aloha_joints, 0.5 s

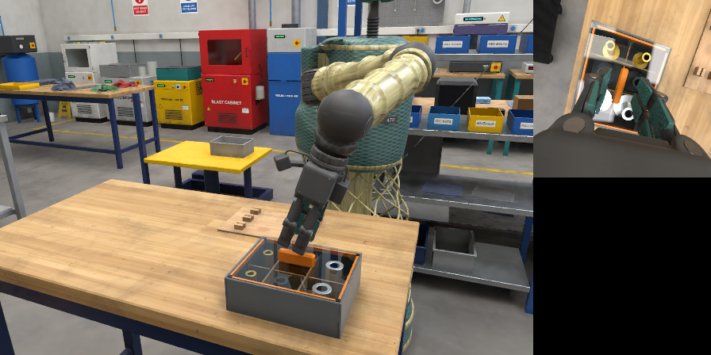R joints 103 -5 -73 60 -128 79 82, 855 -627 1015, -20 -26 -94, -76 65 -1, 45. Torso joints 619. Base. Camera 1485 -887 1362, -90 29 -33, 31 95 -2
[1.804, -0.088, -1.278, 1.049, -2.240, 1.386, 1.428, 0.40, 0.619, 0.000, 0.000, 0.000]

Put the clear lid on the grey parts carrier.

[1.994, -0.171, -1.213, 1.337, -2.085, 1.204, 1.246, 0.90, 0.618, 0.000, 0.000, 0.000]
